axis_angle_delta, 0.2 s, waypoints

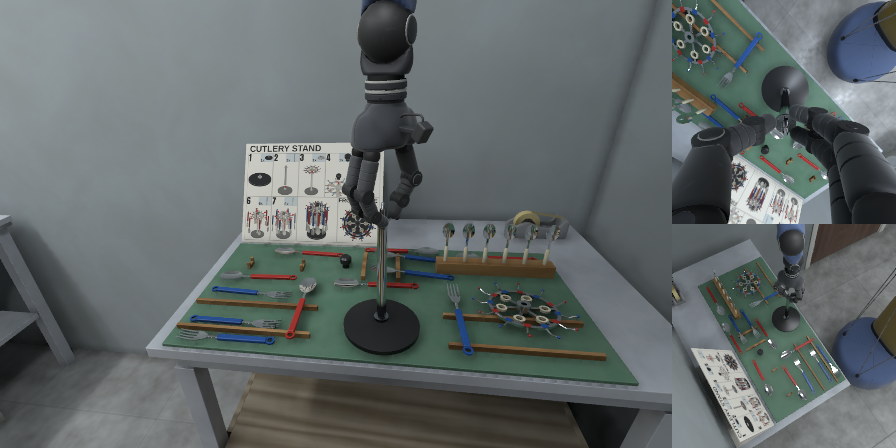R 608 -309 262, 0 -1 -100, -64 77 0, 16, tips 0 -21 176, 15 16 178, -15 19 178. Base. Camera 76 -320 504, 88 16 -44, 15 -99 -5

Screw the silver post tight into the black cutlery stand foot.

position: 0.0 -0.1 0.0; rotation: 0.00 0.00 -1.00 24.0; gripper: 0.2; thumb: 0.0 1.0 -0.4; index: 0.0 -0.8 -0.3; middle: 0.0 -1.0 -0.3
